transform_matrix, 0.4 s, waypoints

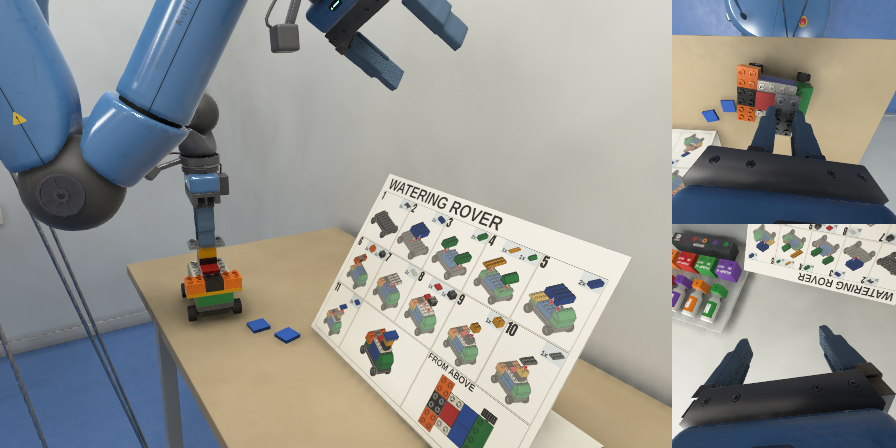R 549 -250 456, 81 -6 -58, -25 86 -44, 94. L 322 114 134, 1 -1 -100, -10 100 -1, 25. Base. Camera 293 -762 449, 29 90 -32, 95 -30 3
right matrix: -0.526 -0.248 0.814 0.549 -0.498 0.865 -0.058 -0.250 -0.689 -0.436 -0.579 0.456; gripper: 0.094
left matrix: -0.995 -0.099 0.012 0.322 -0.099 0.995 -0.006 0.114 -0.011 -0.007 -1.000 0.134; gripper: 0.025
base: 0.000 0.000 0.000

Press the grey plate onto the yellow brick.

right matrix: -0.527 -0.249 0.812 0.551 -0.499 0.865 -0.059 -0.249 -0.688 -0.436 -0.580 0.456
left matrix: -0.995 -0.099 -0.002 0.321 -0.099 0.995 -0.006 0.116 0.002 -0.006 -1.000 0.133; gripper: 0.035
